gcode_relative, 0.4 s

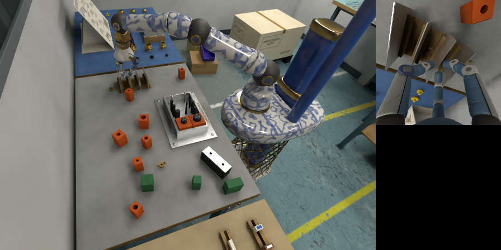R 623 -332 75, 7 -5 -100, 100 -1 7, 20, tips 0 -18 147, 16 9 147, -15 9 147. Base. Camera 653 561 705, -26 -59 -77, -94 33 7

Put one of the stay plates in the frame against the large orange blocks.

G91 G1 X-0.3 Y-0.2 Z-6.1 A-0.2 B-0.3 C0.0 S3.6
M100 (thumb) 0.0 5.2 0.1
M100 (index) -4.6 -2.6 0.1
M100 (middle) 4.6 -2.7 0.1
